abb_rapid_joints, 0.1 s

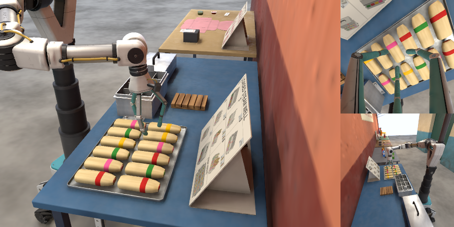R joints 71 45 -75 82 -106 82 -8, 605 -216 114, 11 3 -99, -72 -68 -10, 60, tips 0 -36 200, 31 18 200, -31 18 199. Torso joints 429. Base. Camera 1107 -1009 689, -41 77 -49, 89 46 -1
MoveAbsJ [70.6,45.4,-75.4,82.3,-106.3,82.2,-7.6], vmax, fine, tool0;
g_MoveTo 59.6;
Set_thumb [0.0,-36.3,199.6];
Set_index [31.4,18.2,199.9];
Set_middle [-31.2,18.2,199.3];
Set_torso [429.1];
Set_base [0.0,0.0,0.0];

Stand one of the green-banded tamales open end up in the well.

MoveAbsJ [69.3,44.8,-73.7,72.5,-106.5,78.6,-4.9], vmax, fine, tool0;
g_MoveTo 59.7;
Set_thumb [0.0,-36.4,199.6];
Set_index [31.5,18.3,199.8];
Set_middle [-31.5,18.4,199.3];
Set_base [0.0,0.1,0.0];
